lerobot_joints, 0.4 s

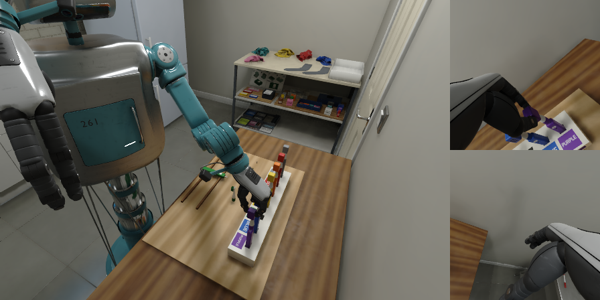R joints 105 12 -53 67 54 -107 42, 564 -100 554, 0 0 -100, 100 0 0, 96, tips 15 -12 123, 21 106 124, 4 106 125. L joints 40 12 -20 95 -3 -100 42, 563 240 215, 2 0 -100, -88 -48 -1, 6, tips 15 -31 124, 16 -61 126, 7 -45 62. Torso joints 443. Base. Camera 840 -67 732, -64 47 -61, 58 82 3
{"right_j1.pos": 105.4, "right_j2.pos": 11.6, "right_j3.pos": -53.0, "right_j4.pos": 66.6, "right_j5.pos": 54.4, "right_j6.pos": -106.7, "right_j7.pos": 41.8, "right_grip.pos": 100, "right_thumb_x.pos": 15.0, "right_thumb_y.pos": -12.0, "right_thumb_z.pos": 123.1, "right_index_x.pos": 21.2, "right_index_y.pos": 105.6, "right_index_z.pos": 124.3, "right_middle_x.pos": 4.0, "right_middle_y.pos": 106.3, "right_middle_z.pos": 125.3, "left_j1.pos": 40.3, "left_j2.pos": 12.2, "left_j3.pos": -19.7, "left_j4.pos": 95.3, "left_j5.pos": -3.3, "left_j6.pos": -100.0, "left_j7.pos": 42.3, "left_grip.pos": 7, "left_thumb_x.pos": 14.9, "left_thumb_y.pos": -31.2, "left_thumb_z.pos": 123.9, "left_index_x.pos": 16.1, "left_index_y.pos": -60.5, "left_index_z.pos": 125.5, "left_middle_x.pos": 6.6, "left_middle_y.pos": -44.6, "left_middle_z.pos": 62.4, "t1.pos": 442.8, "forward.pos": 0.0, "left.pos": 0.0, "turn_left.pos": 0.0}

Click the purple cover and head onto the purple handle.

{"right_j1.pos": 105.6, "right_j2.pos": 11.2, "right_j3.pos": -53.1, "right_j4.pos": 65.6, "right_j5.pos": 54.2, "right_j6.pos": -106.3, "right_j7.pos": 41.4, "right_grip.pos": 100, "right_thumb_x.pos": 15.0, "right_thumb_y.pos": -12.0, "right_thumb_z.pos": 123.1, "right_index_x.pos": 21.2, "right_index_y.pos": 105.6, "right_index_z.pos": 124.3, "right_middle_x.pos": 4.0, "right_middle_y.pos": 106.3, "right_middle_z.pos": 125.3, "left_j1.pos": 37.9, "left_j2.pos": 12.2, "left_j3.pos": -20.0, "left_j4.pos": 93.3, "left_j5.pos": -3.9, "left_j6.pos": -96.0, "left_j7.pos": 43.3, "left_grip.pos": 0, "left_thumb_x.pos": 20.9, "left_thumb_y.pos": -72.2, "left_thumb_z.pos": 101.9, "left_index_x.pos": 24.0, "left_index_y.pos": -20.5, "left_index_z.pos": 100.5, "left_middle_x.pos": 6.6, "left_middle_y.pos": -44.6, "left_middle_z.pos": 62.3, "t1.pos": 442.6, "forward.pos": 0.1, "left.pos": 0.1, "turn_left.pos": 0.0}
